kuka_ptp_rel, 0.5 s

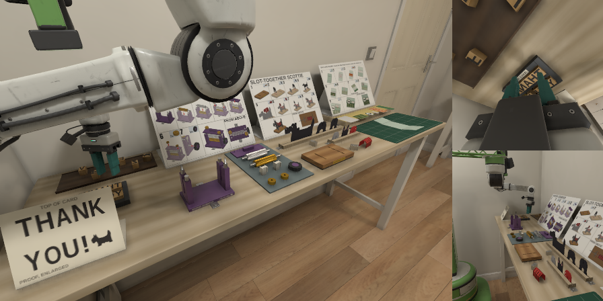R joints -82 82 98 106 -79 -91 15, 680 210 74, -10 8 -99, -65 -76 1, 40. Torso joints 410. Base. Camera 9 172 414, 76 -46 -46, -54 -84 -4

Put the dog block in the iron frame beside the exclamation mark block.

PTP_REL {A1 7.67, A2 -5.48, A3 -4.59, A4 -6.43, A5 -4.27, A6 6.30, A7 36.38}
